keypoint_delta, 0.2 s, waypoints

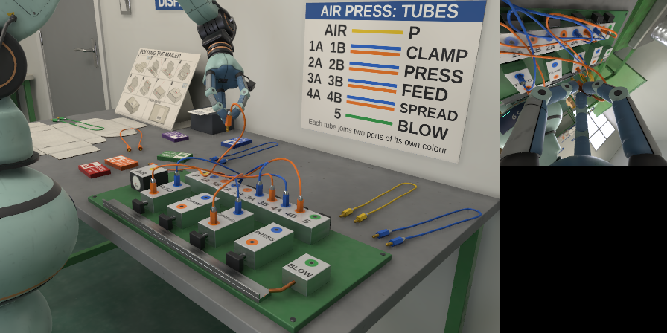R -47 209 917, 14 67 -73, 24 -74 -63, 9, tips 0 -18 147, 10 1 145, -10 1 145. Base. Camera 406, 0 34 94, 100 0 0

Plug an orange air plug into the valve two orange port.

R520543479512484487506496500t500500500i486498492m513499493 B500500500
